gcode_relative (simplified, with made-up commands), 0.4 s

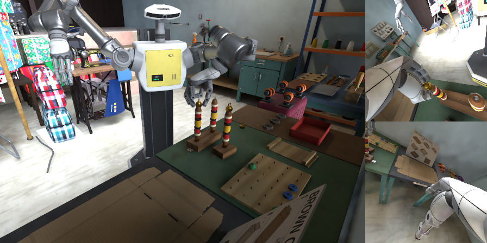R 424 -473 1079, 0 0 -100, 100 0 0, 104, tips 9 -10 133, 25 112 135, 7 113 135, -11 113 131. L 659 -14 1004, -1 1 -100, 38 92 0, 27, tips 15 -29 134, 26 -73 136, 7 -72 136, -11 -44 68. Base. Camera 1362 -345 1305, -84 32 -44, 35 94 1

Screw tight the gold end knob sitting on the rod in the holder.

T1 G91 G1 X-0.1 Y0.4 Z0.2
T2 G91 G1 X0.6 Y0.1 Z0.1 A-0.1 B-0.5 C39.6 S27.2
T2 M100 (ring) 0.0 0.1 0.9
